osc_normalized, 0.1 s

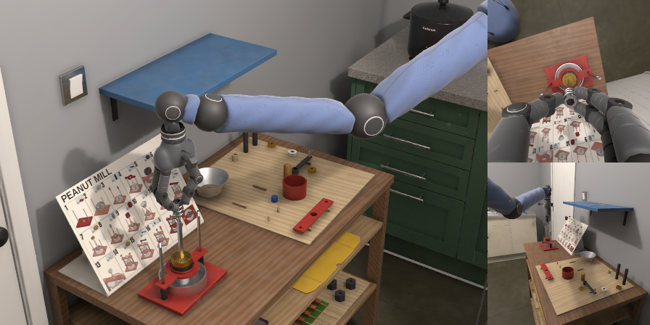R 1067 -253 1077, -1 1 -100, 96 30 0, 17, tips 0 -21 176, 15 19 178, -15 20 178. Base. Camera 1410 1324 2129, -27 -82 -51, -95 32 -1

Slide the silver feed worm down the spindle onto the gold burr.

[0.000, 0.002, -0.008, 0.000, 0.000, 0.000, 0.97, 0.000, 0.000, 0.000, 0.000, 0.000, 0.000, 0.000, 0.000, 0.000, 0.000, 0.000, 0.000]
